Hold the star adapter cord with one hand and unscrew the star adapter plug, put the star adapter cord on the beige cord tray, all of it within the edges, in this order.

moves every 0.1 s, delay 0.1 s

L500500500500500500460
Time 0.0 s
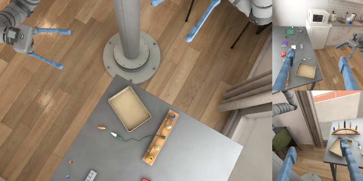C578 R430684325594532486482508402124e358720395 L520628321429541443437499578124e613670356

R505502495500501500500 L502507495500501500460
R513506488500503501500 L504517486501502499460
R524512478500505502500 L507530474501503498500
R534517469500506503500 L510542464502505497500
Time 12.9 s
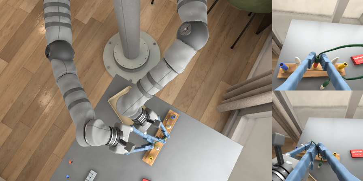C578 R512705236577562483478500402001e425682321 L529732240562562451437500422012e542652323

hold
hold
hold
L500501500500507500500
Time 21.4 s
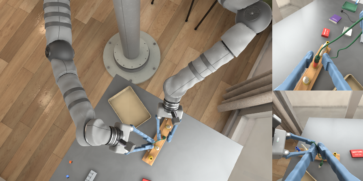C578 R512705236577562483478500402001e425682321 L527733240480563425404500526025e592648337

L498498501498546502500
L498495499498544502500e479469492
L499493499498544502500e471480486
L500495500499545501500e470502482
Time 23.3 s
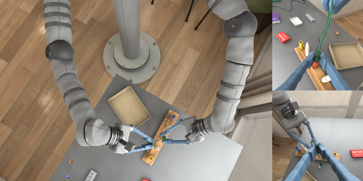C578 R512705236577562483478500402001e425682321 L526732241425562475469500595012e580652330

L500500500500495500500
L500500499499488500500
L500499498499478500500
L500499498500471500500
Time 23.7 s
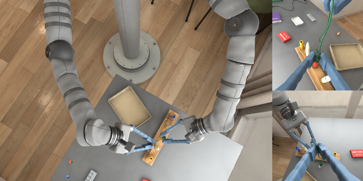C578 R512705236577562483478500402001e425682321 L526732241427562470462500592012e583648332

L501499498500466500500
L501499498501464501500
L501499498501463501500
L501500499501463501500
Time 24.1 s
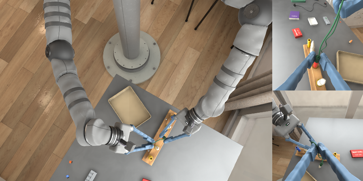C578 R512705236577562483478500402001e425682321 L526732240446561442427501569012e591642337

L501500499501463500500
L502500499501463501500
L502500499501464501500
L500500500501465502500e481512487
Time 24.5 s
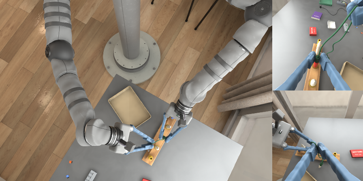C578 R512705236577562483478500402001e425682321 L527732240470562427408502539012e596651339

L500501500501466502500e458483477
R500500500 L501500499500465502500e445472473
L502500500500463502500e439475473
L502500500500462501500e438487476
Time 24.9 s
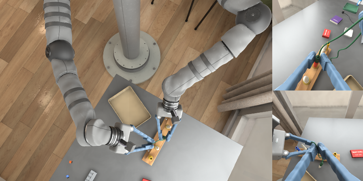C578 R512705236577562483478500402001e425682321 L527732240499562421400501502012e582645332

L502500500499461501500e439496479
L502500500499461501500e439503482
L502500500499461501500e439507485
L502499501499462501500
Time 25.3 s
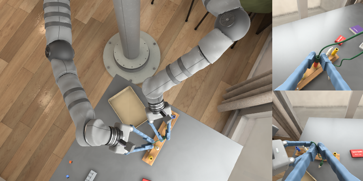C578 R512705236577562483478500402001e425682321 L528732240535562429410501457012e562645326

L502498501499463501500
L502498501499467501500
L501497501499474501500
L501497501499484501500
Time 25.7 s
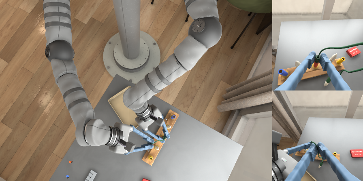C578 R512705236577562483478500402001e425682321 L528732240556562445429501429012e545650323

hold
hold
L500497500499499500500
hold
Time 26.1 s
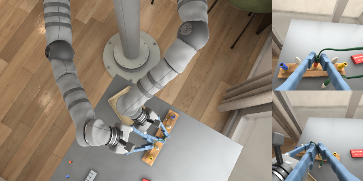C578 R512705236577562483478500402001e425682321 L529732240561562451437501422012e542651323

hold
hold
L500497500499500500513
hold
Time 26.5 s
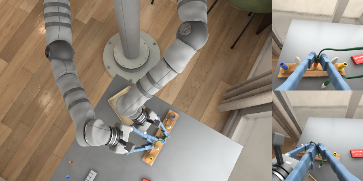C578 R512705236577562483478500402001e425682321 L529732240562562451437501422012e541652323

hold
hold
R501500500 L500501499500504500500
L500502499500512500500
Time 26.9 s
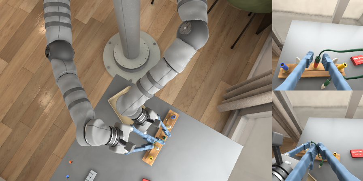C578 R512705236577562483478500402001e425682321 L529731240562561451437500422025e542651323

L500503498500522500500
R500500500 L499502498500533500500
L498502499500541501500
L497501500500546501500
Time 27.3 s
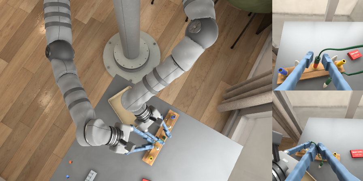C578 R512705236577562483478500402001e425682321 L529732239545561435417501444025e556647324

L496501501500548501500
L495500501500549501500e576496524
L495500501500549501500e574502528
L495500502501549501500e572513532
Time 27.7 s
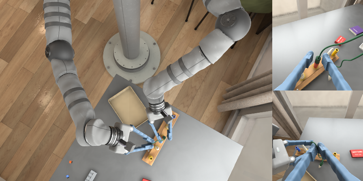C578 R512705236577562483478500402001e425682321 L528732239513561422401500484025e579644331

L497501503501549500500e566521533
L498501503500548500500e552517528
L498499502499547501500e526496516
L497498501498545502500
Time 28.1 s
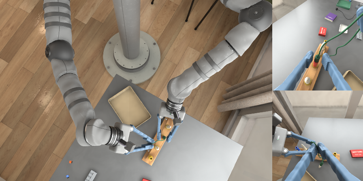C578 R512705236577562483478500402001e425682321 L527733240474563427406501535025e595648339

L498494498498543503500e475466490
L499493498498543502500e469480485
L501495500500545501500e468503482
L501500505501543499500
